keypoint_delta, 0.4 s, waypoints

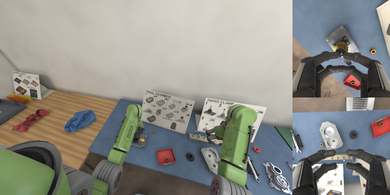R 407 608 281, 0 100 0, -97 0 24, 22, tips 18 -19 131, 18 19 130, -18 19 130, -18 -19 131. L -69 713 388, 0 100 0, 78 0 62, 7, tips 18 11 130, 18 -12 130, -18 -5 129, -18 5 129. Base. Camera 838, 0 67 74, 100 0 0

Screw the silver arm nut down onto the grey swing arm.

R500500500t500500500i500500500m500500500r500500500 L492502495499499488503499513t500488492i500520487m500517489r500483488 B500500500
